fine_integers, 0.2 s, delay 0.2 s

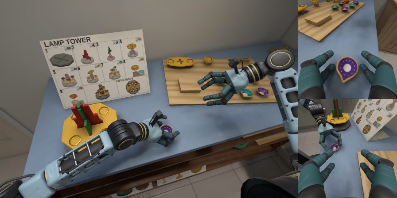R 424 -324 959, 21 79 -57, 97 -26 0, 64, tips 19 -40 131, 19 40 131, -19 40 131, -19 -40 131. L 382 -170 836, 21 -79 -57, -97 -26 0, 64, tips 19 40 131, 19 -40 131, -19 -40 131, -19 40 131. Base. Head -15 49. Camera 128 -23 1347, 63 -17 -76, -27 -96 0
42409,-32449,95863,-18809,-14461,-9833,6352,1856,-4021,13133,1857,3951,13128,-1857,4021,13114,-1857,-4046,13083,38159,-17047,83636,18851,-14485,9854,6433,1857,4013,13142,1857,-4040,13126,-1857,-4024,13114,-1857,3984,13142,0,0,0,-2700,8601

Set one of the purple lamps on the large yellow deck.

42408,-32451,95861,-18809,-14463,-9832,6368,1856,-4037,13134,1857,3981,13128,-1857,4013,13120,-1857,-4049,13085,38179,-17008,83271,18853,-14479,9853,5824,1857,3613,13142,1857,-3540,13126,-1857,-3524,13114,-1857,3584,13142,-1,13,0,-2700,8601
